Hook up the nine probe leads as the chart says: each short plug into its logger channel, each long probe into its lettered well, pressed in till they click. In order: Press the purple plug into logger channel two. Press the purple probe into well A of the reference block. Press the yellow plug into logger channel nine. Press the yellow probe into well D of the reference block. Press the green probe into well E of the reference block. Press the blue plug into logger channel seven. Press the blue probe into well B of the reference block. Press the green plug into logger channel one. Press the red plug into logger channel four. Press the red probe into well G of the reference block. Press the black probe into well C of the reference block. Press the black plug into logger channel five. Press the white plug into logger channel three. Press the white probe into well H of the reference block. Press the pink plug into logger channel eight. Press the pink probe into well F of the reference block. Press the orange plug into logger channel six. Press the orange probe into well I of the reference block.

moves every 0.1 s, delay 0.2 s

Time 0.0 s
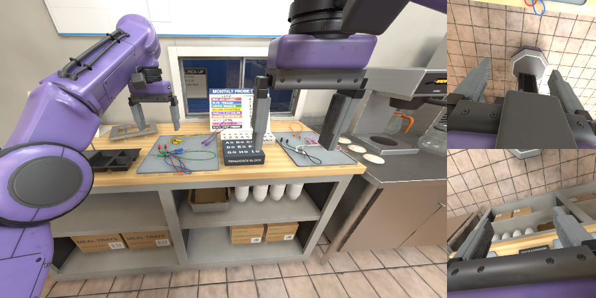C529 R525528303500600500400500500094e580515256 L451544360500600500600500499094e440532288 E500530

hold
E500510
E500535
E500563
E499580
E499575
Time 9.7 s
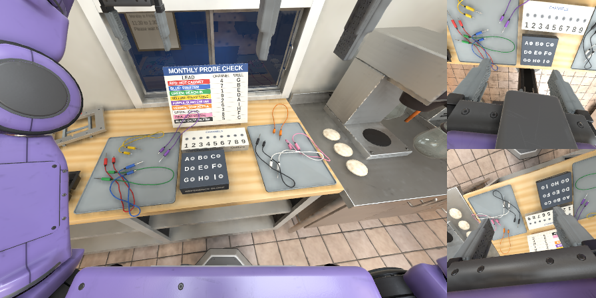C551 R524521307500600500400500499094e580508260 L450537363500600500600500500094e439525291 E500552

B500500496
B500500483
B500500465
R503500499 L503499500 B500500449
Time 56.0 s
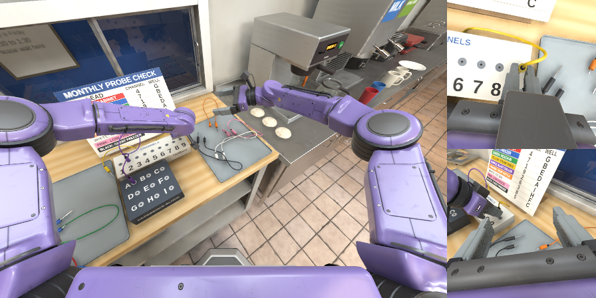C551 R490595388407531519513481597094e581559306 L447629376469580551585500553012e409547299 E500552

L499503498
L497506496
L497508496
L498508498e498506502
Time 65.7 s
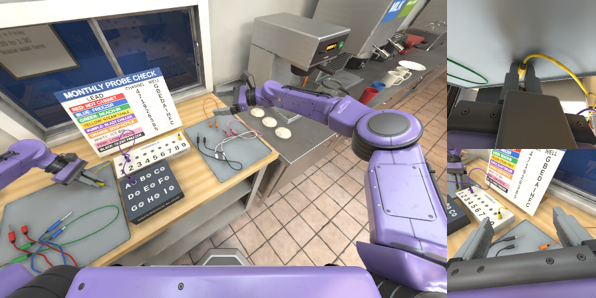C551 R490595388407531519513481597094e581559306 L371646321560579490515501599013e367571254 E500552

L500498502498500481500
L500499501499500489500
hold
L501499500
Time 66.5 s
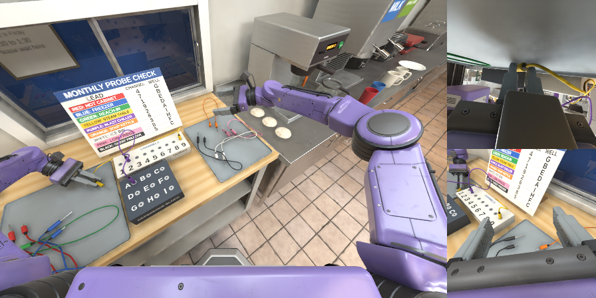C551 R490595388407531519513481597094e581559306 L370645322579560488515500599016e371574267 E500552

hold
L500501500
hold
L501501500
L501501500
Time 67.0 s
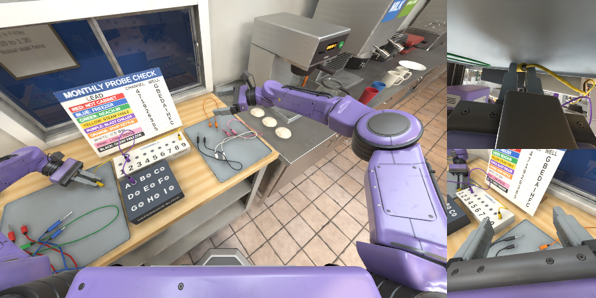C551 R490595388407531519513481597094e581559306 L370645322579560488515500599016e371574268 E500552

hold
hold
L500501500500500499484
hold
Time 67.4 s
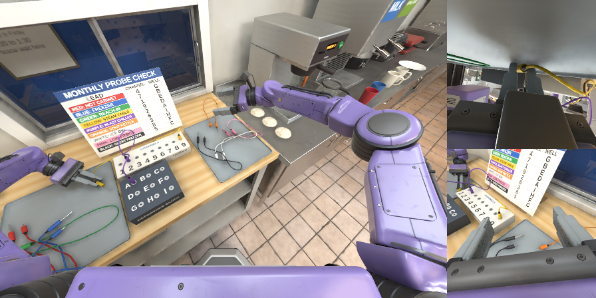C551 R490595388407531519513481597094e581559306 L371646322579560488515500599016e371574268 E500552

hold
hold
hold
hold
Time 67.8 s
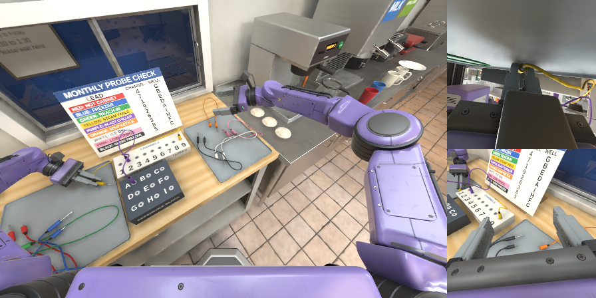C551 R490595388407531519513481597094e581559306 L371646322580559488515500599012e371575268 E500552

L500496500
L500491500501501501500
L500479500506505501500
L501469498512511501500
L502465497522519501500
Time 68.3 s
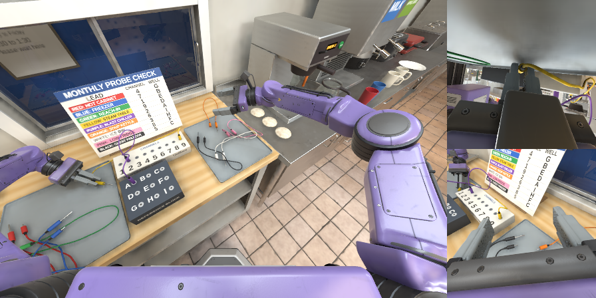C551 R490595388407531519513481597094e581559306 L371643322579560488517498599012e371573266 E500552

L502468496529527501500
L503472496533532501500
L504474496534535501500
L505475496533535501500
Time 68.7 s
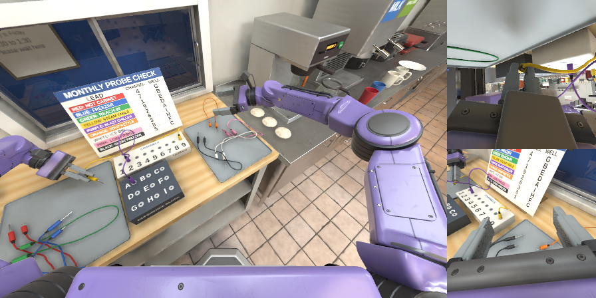C551 R490595388407531518513481597094e581559306 L371631321574566486544469584012e367570257 E500552

L506476496533536501500
L507476495532536501500
L509477495532537501500
L510478495531537501500
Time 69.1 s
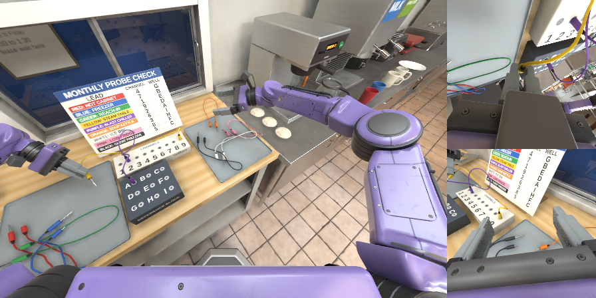C551 R490595388407531518513481597094e581559306 L373622319566574484573443538012e366571249 E500552

L510479495530538502500
L511480495528539502500
L512481494527540502500
L513482494526540502500
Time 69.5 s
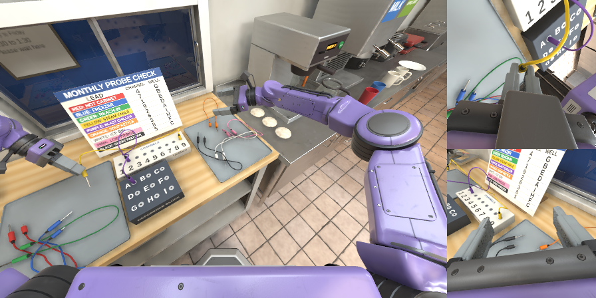C551 R490595388407531518513481597094e581559306 L377615317556581485578442479012e365574244 E500552

L514483494526540503500
L515484494525541504500
L515485494524541504500
L516486494522542504500
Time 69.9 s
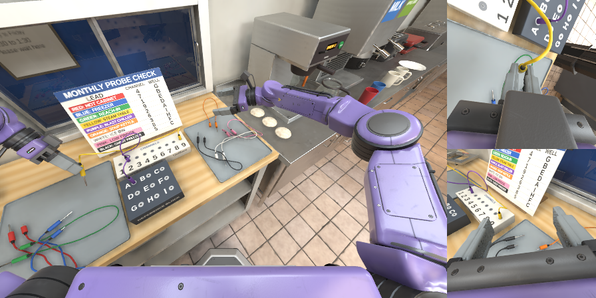C551 R490595388407531519513481597094e581559306 L382608315544589488551464422012e365577241 E500552

L516487495520543505500
L517488495519543506500
L518490494518543507500
L519491494517544507500
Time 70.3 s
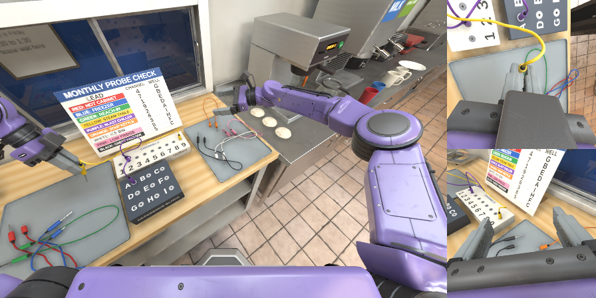C551 R490595388407531519513481597094e581559306 L387604313533594490510486402012e365579239 E500552

L519491494515544507500
L519493494513544508500
L520494494511545509500
L520496494510545510500
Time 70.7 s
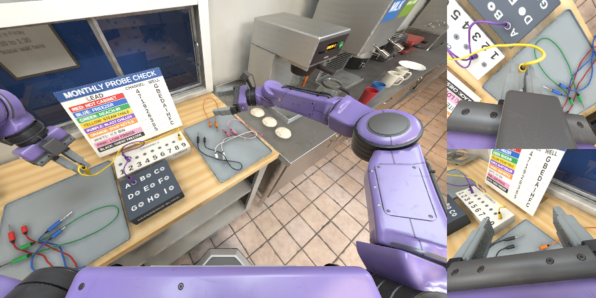C551 R490595388407531519513481597094e581559306 L394601311520598495457504410012e365579239 E500552

L521496494508545511500
L521498494506545511500
L521499494504545512500
L521501494502545512500
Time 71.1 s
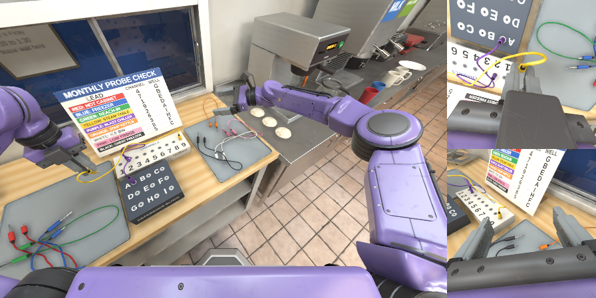C551 R490595388407531519513481597094e581559306 L401599309504600498415503447012e365577241 E500552

L521502495500544513500
L521504495497544514500
L520506495495544514500
L520508496493543514500
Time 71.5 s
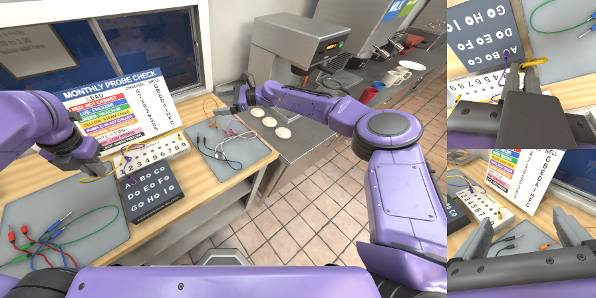C551 R490595388407531519513481597094e581559306 L409600307487599501401487500012e365570245 E500552

L519510496491542514500e507475522
L518511497488541515500
L517513497486541515500
L516516499484540515500
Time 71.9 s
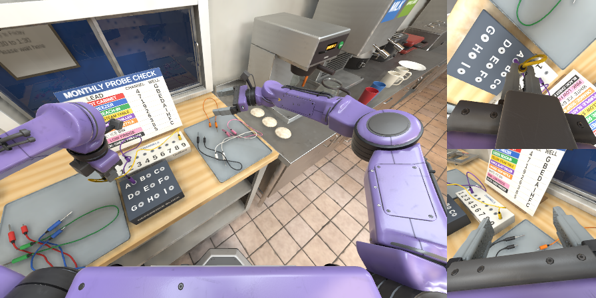C551 R490595388407531519513481597094e581559306 L415604306470595502419473552012e367560253 E500552

L514518500481539514500
L511521501479537514500
L508523503478535514500
L504523504479530512500
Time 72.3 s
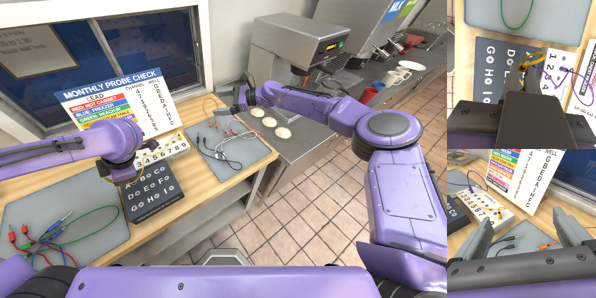C551 R490595388407531519513481597094e581559306 L421610306452588500459478589012e374552265 E500552

L501520505482524510500e515505528
L499514504487515506500
L498509502493509504500
L498504501497504501500
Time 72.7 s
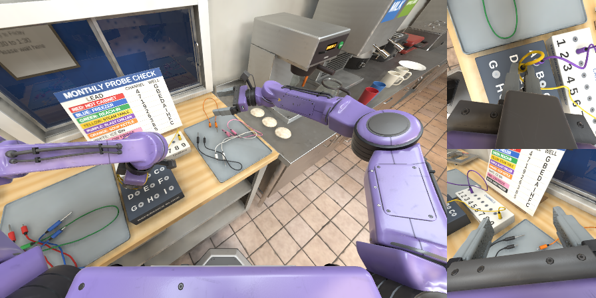C551 R490595388407531519513481597094e581559306 L421617307441580497491497600012e379552276 E500552

hold
L500500500500500500500
hold
hold
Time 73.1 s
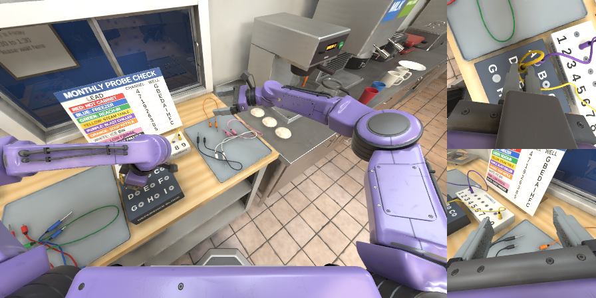C551 R490595388407531519513481597094e581559306 L421618308440580497495500600012e380553277 E500552

L500492500
L501484500
L502473501
L504466503
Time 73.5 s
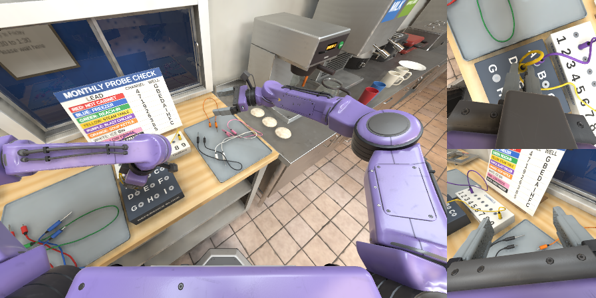C551 R490595388407531519513481597094e581559306 L421616308440580497495500600012e380552276 E500552

L507462507
L510464511
L511471512
L510480511
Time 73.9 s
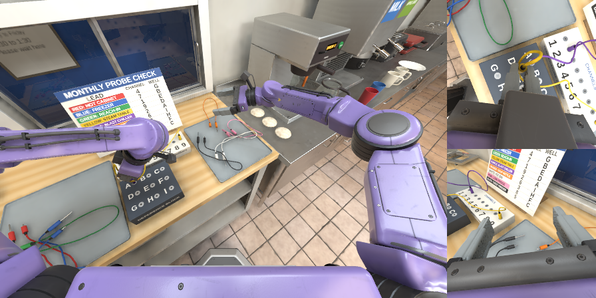C551 R490595388407531519513481597094e581559306 L423604310440580497495500600012e383543275 E500552

L507489508
hold
hold
hold
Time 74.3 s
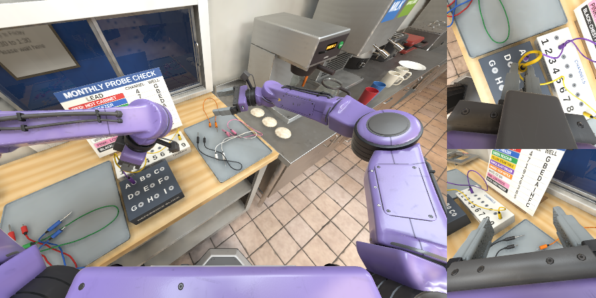C551 R490595388407531519513481597094e581559306 L426598313439580497495500600012e386539276 E500552

L498501498500494500500
L497502497500487500500
L496506496500478500500
L495509495500472500500
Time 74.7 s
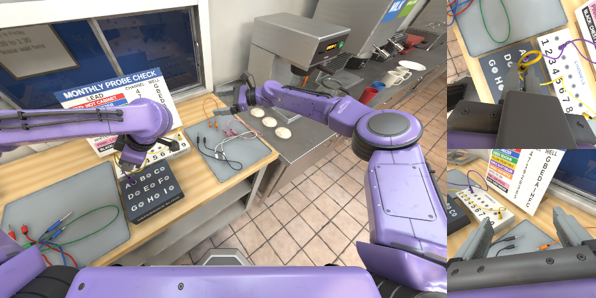C551 R490595388407531519513481597094e581559306 L426599313440580493488500599012e387538276 E500552

L494512495500468500500e504498503
L493514495500467500500
L493517494500466500500
L492518494500466500500
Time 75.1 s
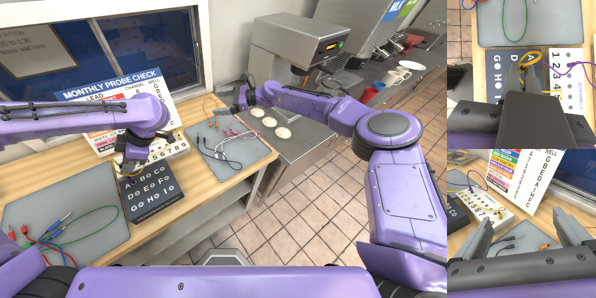C551 R490595388407531519513481597094e581559306 L424603311447580472453500588012e389537277 E500552

L493518493500467500500
L493519494500467500500
L495521495500467500500
L496522497500469500500
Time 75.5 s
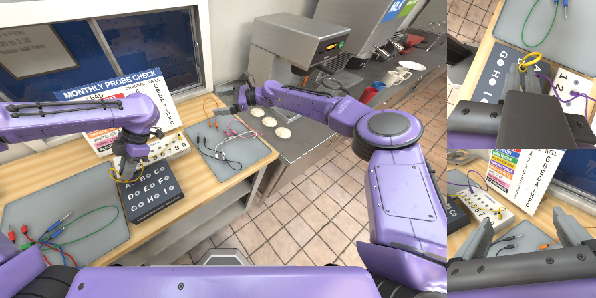C551 R490595388407531519513481597094e581559306 L421609309463579452421500561012e387539277 E500552

L498521499500479500500
L499519499
L500512499
hold
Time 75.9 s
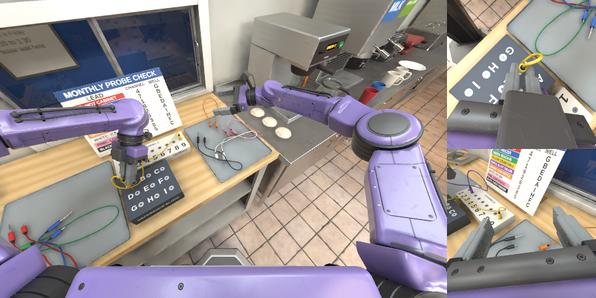C551 R490595388407531519513481597094e581559306 L420618308478579443407500536012e385543277 E500552

hold
hold
hold
L500494501505499499500e492503491
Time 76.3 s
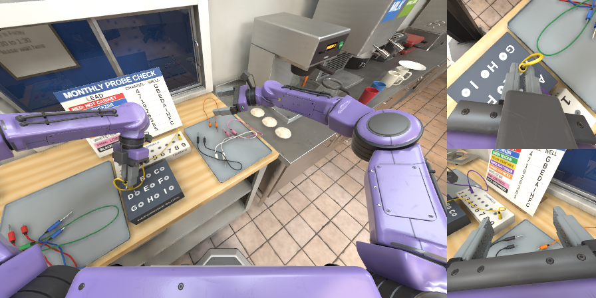C551 R490595388407531519513481597094e581559306 L420618308478579443407500536012e385543277 E500552

L501488502511498497500
L501479503518497495500
L502475502522497494500
L502473503525497492500
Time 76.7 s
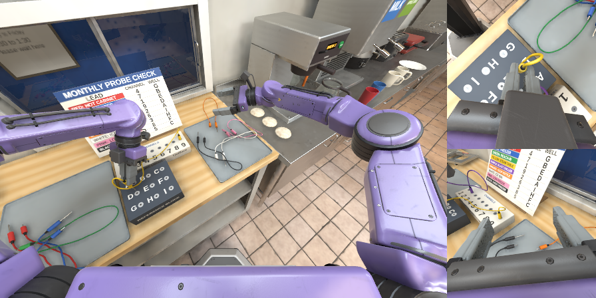C551 R490595388407531518513481597094e581559306 L420615308482586452406499534012e380544271 E500552

L502474503525497490500
L502477504524497488500
L502479504523497486500
L502482504522498484500
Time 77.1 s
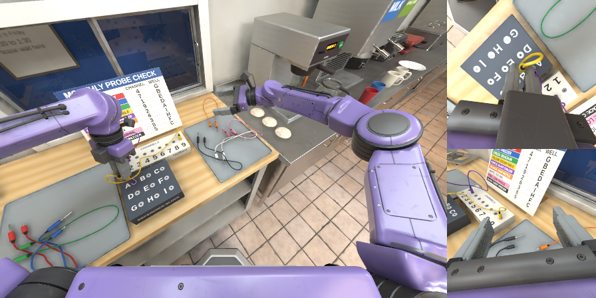C551 R490595388407531518513481597094e581559306 L421605310494598481405500530012e370552256 E500552

L502484504521499482500
L502487503519501480500e491558470
L501489503516502478500e497555470
L500492503514503477500
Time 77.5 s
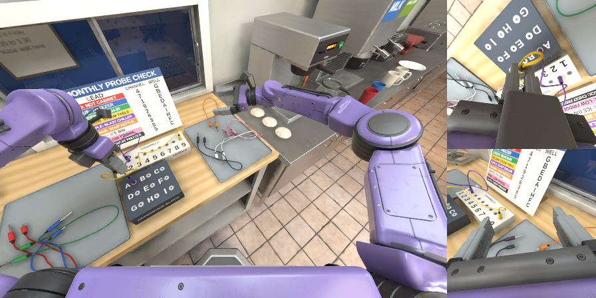C551 R490595388407531518513481597094e581559306 L422599311519598510406515531012e365572244 E500552

L501493503512504475500
L502495503509506474500e507538477
L501496503507507475500e507529480
L500498503504506479500
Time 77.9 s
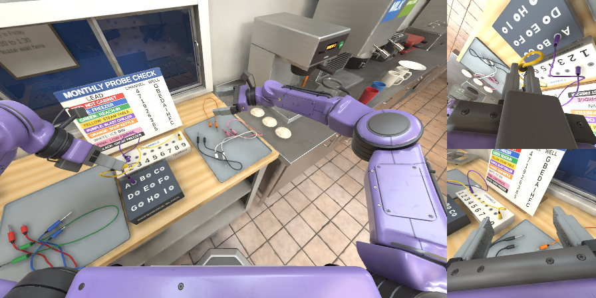C551 R490595388407531519513481597094e581559306 L422596312545587521415535538012e366589234 E500552

L501499502503505483500
L501499501501503490500
hold
hold
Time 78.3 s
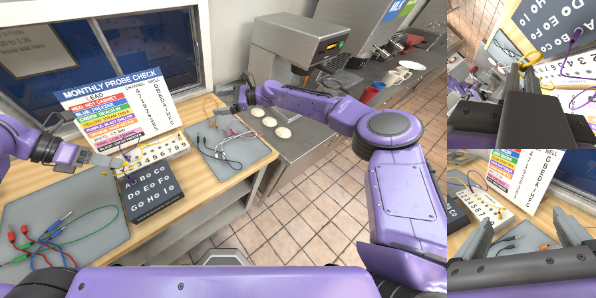C551 R490595388407531519513481597094e581559306 L422596313565574521427551546012e368595230 E500552

L501500500
hold
L500500500500500499500
L500498500503500497500
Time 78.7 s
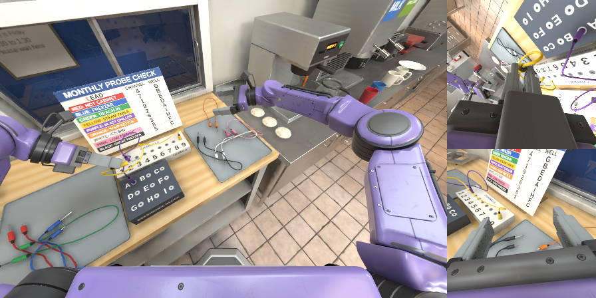C551 R490595388407531519513481597094e581559306 L422596313565573521427552546012e368595230 E500552

L501495501506500494500
L502491501511500490500
L503488502515501486500
L503486502517500483500
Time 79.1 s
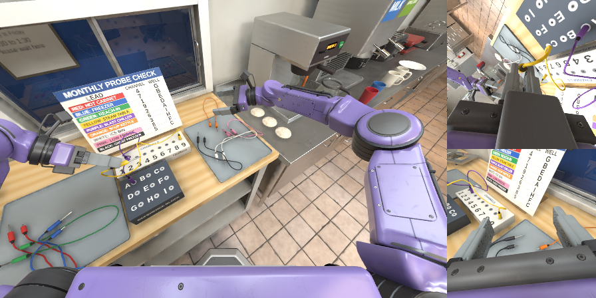C551 R490595388407531519513481597094e581559306 L422594313569567525431553549012e370599228 E500552

L503486503517500483500
L502488502514500486500
L502491502511500489500
hold
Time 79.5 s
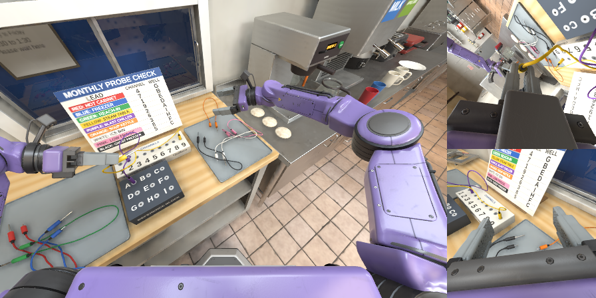C551 R490595388407531519513481597094e581559306 L423589314581546537441554560012e376612225 E500552

L501498500503500497500
hold
hold
hold
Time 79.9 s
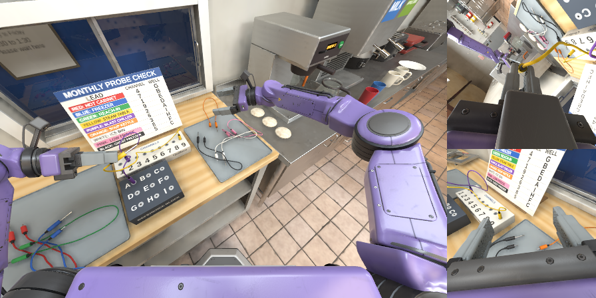C551 R490595388407531519513481597094e581559306 L424588315583539539445554563012e379615224 E500552

hold
L501500499496501504500
L502501498492504507500
L502502496487509509500
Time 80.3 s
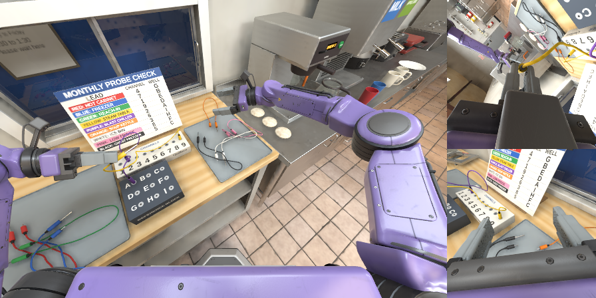C551 R490595388407531519513481597094e581559306 L424588315583540539444554563012e378614225 E500552

L502504494484515509500
L502505494483520508500
L502505493484523507500
L501506493486525506500
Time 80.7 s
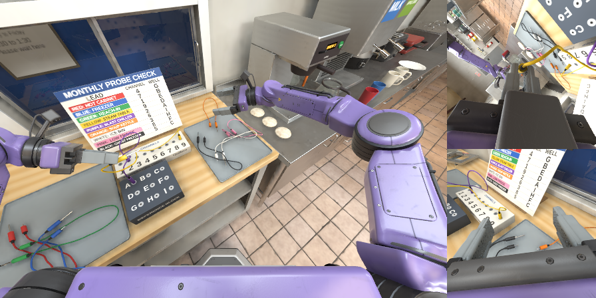C551 R490595388407531519513481597094e581559306 L424589313582554517448559562012e370599231 E500552

L501506493487525507500
L500507493488525509500
L500508494490524512500
L500508494493523515500
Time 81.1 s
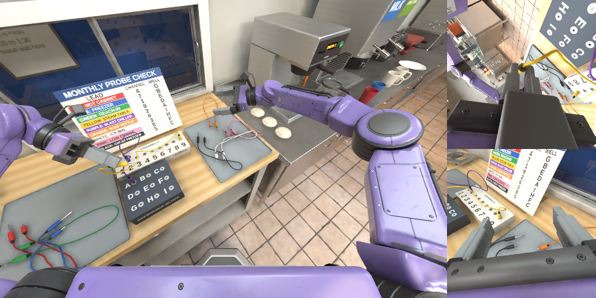C551 R490595388407531519513481597094e581559306 L425592310577561482462566565012e365579241 E500552

L500509494495522518500
L500509493499521520500
L499509494502520521500
L499510494506518522500
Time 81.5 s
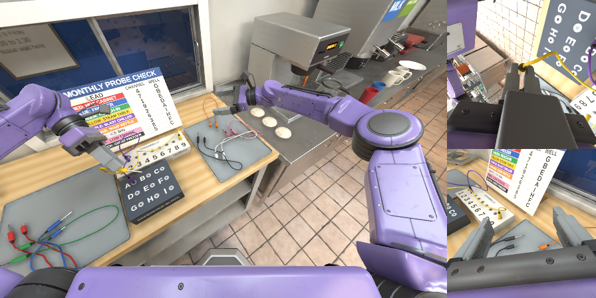C551 R490595388407531519513481597094e581559306 L425595308554573458468564570012e367561252 E500552

L498510495510516523500e506488511
L498511495513514523500e502498506
L498512496514513522500
L497513496514513522500
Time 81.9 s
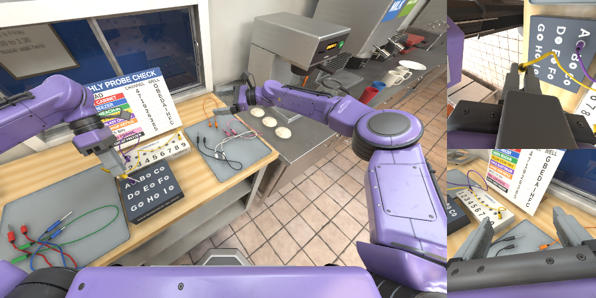C551 R490595388407531519513481597094e581559306 L424599306522588458468547582012e370555257 E500552

L497514497513512523500
L497515498511511524500
L498516500509509526500
L497518501507507527500
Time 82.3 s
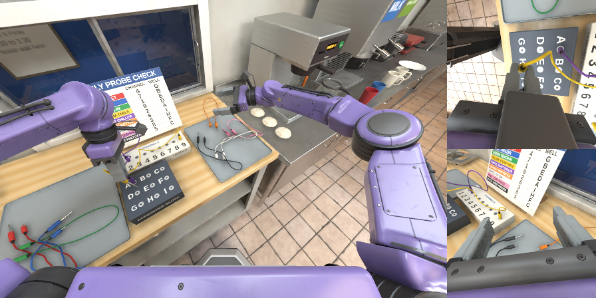C551 R490595388407531519513481597094e581559306 L423604305490595472471524593012e371552259 E500552

L497519502506504528500
L497521504505502528500
L497522505504501526500
L497521505503500518500
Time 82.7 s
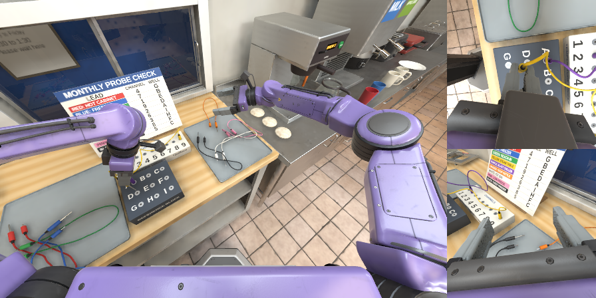C551 R490595388407531519513481597094e581559306 L422611306456588480472507596012e380543269 E500552

L497519505502500509500
L498512503
hold
L499501499
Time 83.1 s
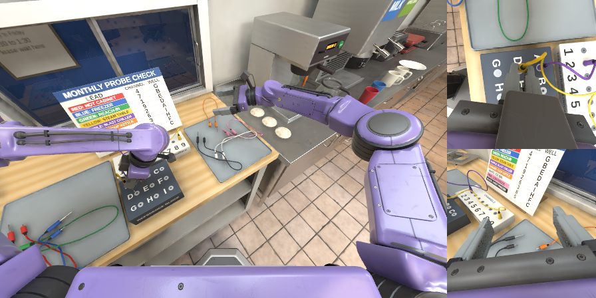C551 R490595388407531519513481597094e581559306 L421618307442580482471500596012e386541277 E500552

L500500499
hold
hold
L500502500
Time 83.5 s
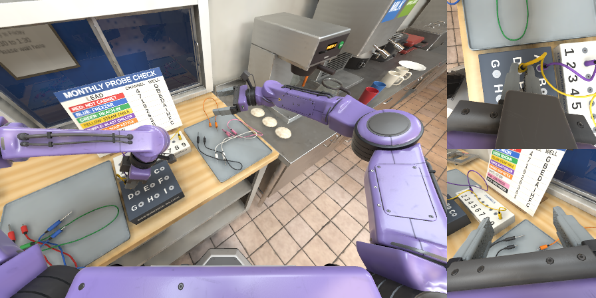C551 R490595388407531519513481597094e581559306 L421618307442580482471500596012e386541277 E500552

L499505500
L499507500
L499507500
L500507500
